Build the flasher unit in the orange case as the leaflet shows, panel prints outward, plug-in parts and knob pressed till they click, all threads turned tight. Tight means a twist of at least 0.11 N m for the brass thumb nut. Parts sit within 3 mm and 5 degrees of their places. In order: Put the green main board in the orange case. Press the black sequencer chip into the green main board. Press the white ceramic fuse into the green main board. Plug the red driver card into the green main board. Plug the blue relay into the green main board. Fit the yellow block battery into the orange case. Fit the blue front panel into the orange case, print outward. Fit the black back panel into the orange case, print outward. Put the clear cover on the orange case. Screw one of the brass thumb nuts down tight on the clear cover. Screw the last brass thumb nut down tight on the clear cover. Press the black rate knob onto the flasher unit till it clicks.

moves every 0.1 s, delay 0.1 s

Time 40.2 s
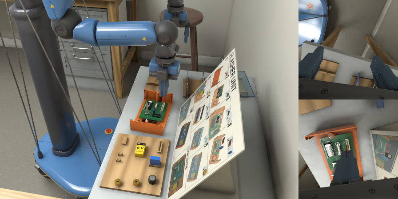C538 R516657451500600501597500474000e437595467 L529646535500600500600500495094e458595569

R500511500
R500506500
R500502500
hold
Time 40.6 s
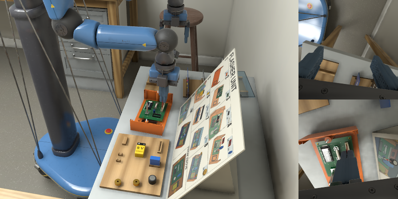C538 R516661451500600501597500474000e438595467 L529646536500600500600500495094e458595569

hold
R499501500499500500500
R499503500
R499504500
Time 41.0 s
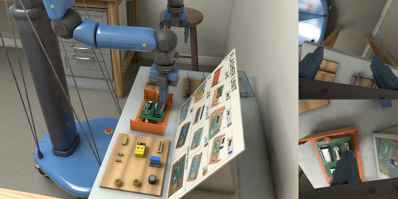C538 R515661451500600500597500474000e437595467 L529646535500600500600500495094e458595569

R499505500
R499507500
R499508500
R499509500
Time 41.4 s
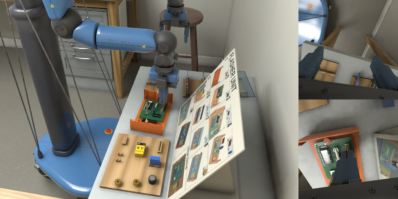C538 R515663451501600500597499474000e437595467 L529646536500600500600500495094e458595569

R499510500
R499508500
hold
hold
R499504500
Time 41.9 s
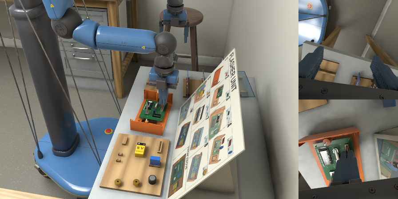C538 R515664451501600500597499474000e438595467 L529646536500600500600500495094e458595569

R499500500500500500512
hold
hold
hold
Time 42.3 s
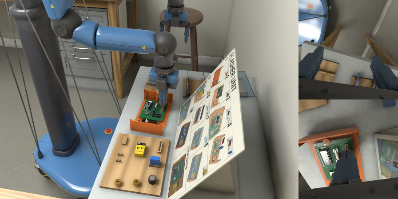C538 R515664451501600500597499474000e437595467 L529646535499600500600501495094e458595569

R500499500
hold
hold
R500498500
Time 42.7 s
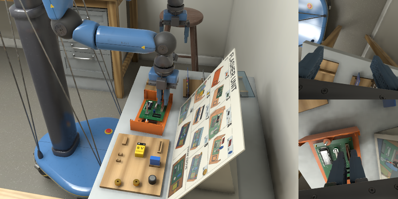C538 R515663451501600500597499474012e437595467 L529646536500600500600500495094e458595569

R500494500
R499487499500499500500
R499481495500496500500
R498480486500489500500
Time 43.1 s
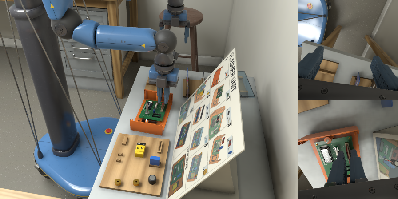C538 R515659451501600500597499476012e437595467 L529646536500600500600500495094e458595569

R497482475500482500514
R495488462500473501500
R494494452499465501500
R493498447499460500500
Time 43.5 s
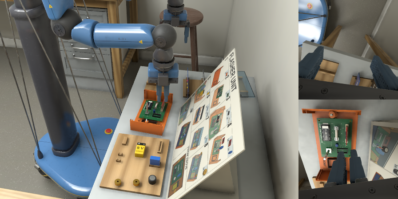C538 R513653437500600500600500509025e439595464 L529646536500600500600500495094e458595569

R493499445500459500500
R493500445500459501500
R493500444499458500500
R493500444499458500500
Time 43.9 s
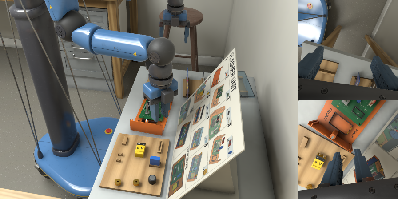C538 R510652410500600500570499572026e444593456 L529646536500600500600500495094e458595569

R493501447499460500500
R494502455499466500500
R495504465499473501500
R497505477499483501500
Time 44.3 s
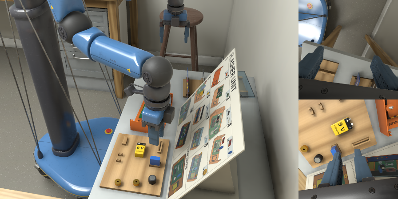C538 R507654390500600500525500597026e450589445 L529646535500600500600500495094e458595569

R499504489500491500500
R500502496
hold
hold
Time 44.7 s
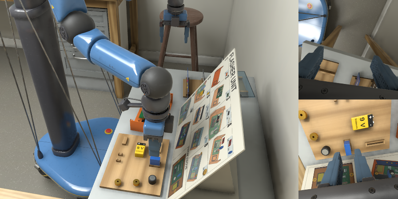C538 R507655387500600500517500599026e451588443 L529646535500600500600500495094e458595569

R500504500
R500509500
R500515500
R500519500
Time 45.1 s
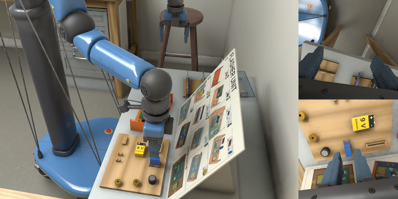C538 R507658387500600500517500599026e451588443 L529646535500600500600500495094e458595569

R501518500
R501514500
R500509500
R499505500
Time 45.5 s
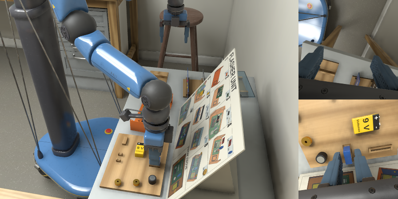C538 R507665387500600500517500599026e453587442 L529646535500600500600500495094e458595569

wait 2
R500500500
hold
R500500500499500500474
hold
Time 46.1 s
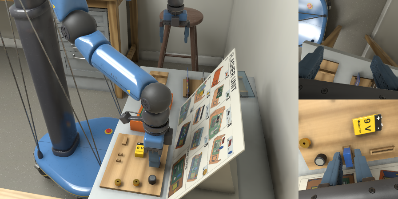C538 R507666386500600500517500599026e453587442 L529646535500600500600500495094e458595569

R500500500500500500500
R500499500
hold
hold
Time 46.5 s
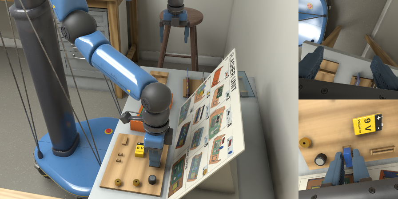C538 R507666386500600500517500599012e453587442 L529646535500600500600500495094e458595569

hold
R500497500
R500493500
R500484500
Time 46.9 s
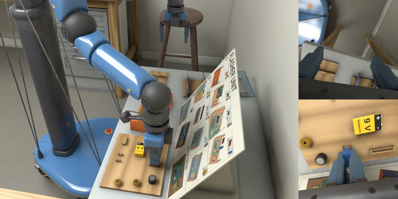C538 R507665386500600500517500599012e452587442 L529646535500600500600500495094e458595569

R500475501
R500470508
R500469517500501500500
R501476531500502500500
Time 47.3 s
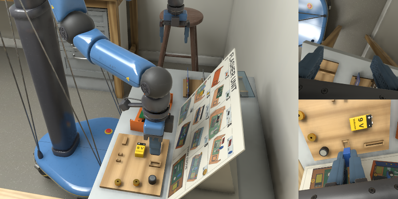C538 R507651392500600499518501598012e449589446 L529646535500600500600500495094e458595569

R502484544501502500500
R503493555501502500500
R503498562500503500500
R503501564500503500500
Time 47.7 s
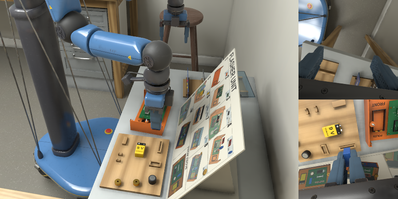C538 R508648413500600499522501598012e442594458 L529646536500600500600500495094e458595569

R503502561501503500500
R502504552
R501506541501502500500
R501506526
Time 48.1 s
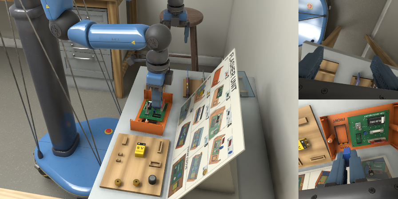C538 R509650436500600499525501597012e435595466 L529646536500600500600500495094e458595569

R501505514
hold
R500501501
hold
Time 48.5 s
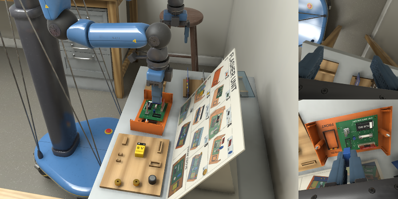C538 R509651439500600500526500597012e434595466 L529646535500600500600500495094e458595569

hold
R500503500
R500508500
R500514501
R500519501
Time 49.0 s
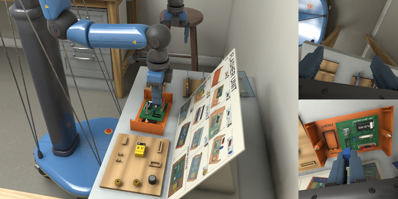C538 R509655440500600500525500597012e434595466 L529646536500600500600500495094e458595569

R500520500
R500518500
R500512500
R500506500500500500500
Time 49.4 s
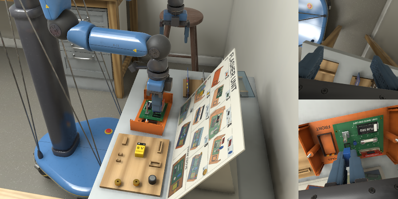C538 R509662440500600500525500597012e434595466 L529646535500600500600500495094e458595569

R500502500
hold
hold
R500501500
R501502500
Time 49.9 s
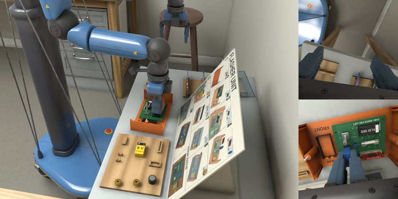C538 R510663440500600500525500597012e435595466 L529646536500600500600500495094e458595569

R501504500
R500505500
R499508500
R499511500
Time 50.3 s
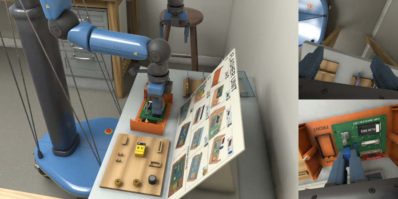C538 R510664440501600500525500597012e435595466 L529646536500600500600500495094e458595569

R499513500
R499515500
R499516500
hold
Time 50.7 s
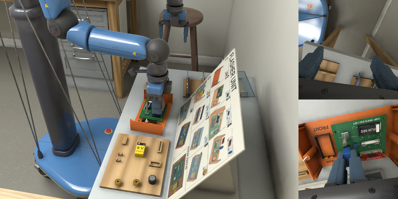C538 R510664440502600499526500597012e435595466 L529645536500600500600500495094e458595569

hold
R500508500
R500501500
R500499500
hold
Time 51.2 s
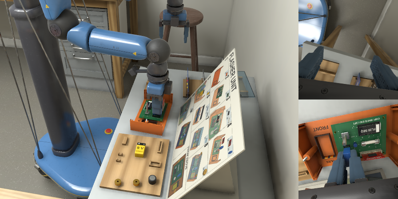C538 R510664440500600500525500597012e435595466 L529646535500600500600501495094e458595569

R498499501
hold
hold
hold
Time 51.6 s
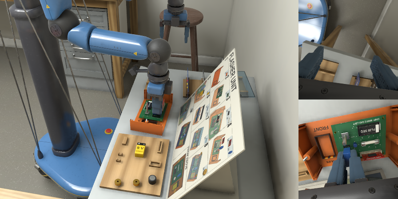C538 R510663440500600500525500597012e435595466 L529646536500600500600500495094e458595569

hold
hold
R500501500
R500502500500499500500
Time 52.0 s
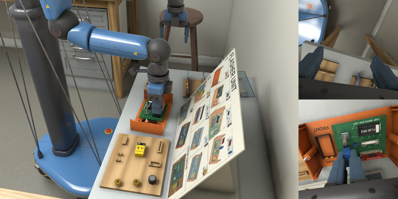C538 R510664440500600500525500597012e435595466 L529646535500600500600500495094e458595569

R500503500
R500505500
R500506500
R500509500
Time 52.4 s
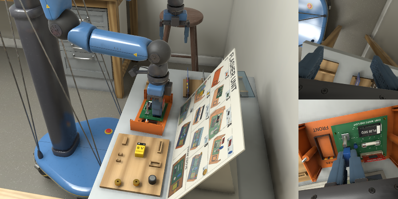C538 R510665440500600500525500597012e435595466 L529646536500600500600500495094e458595569

R500511500
R499513500
hold
hold
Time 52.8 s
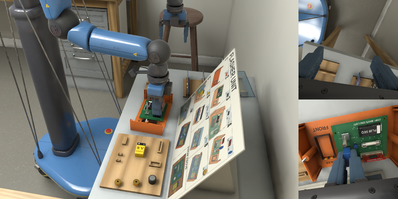C538 R510665440500600499525501597012e436595466 L529646536500600500600500495094e458595569

R499515500
R499517500
R499519500
R499520500
